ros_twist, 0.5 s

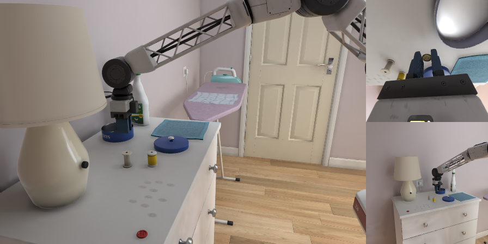R 1011 239 66, 0 0 -100, 17 -98 0, 20. Camera 585 1021 376, 26 -91 -32, -96 -27 -1

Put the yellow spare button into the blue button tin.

twist: {linear: {x: 0.151, y: -0.122, z: -0.004}, angular: {x: 0.00, y: 0.00, z: 0.00}}
gripper: {position: 0.000}
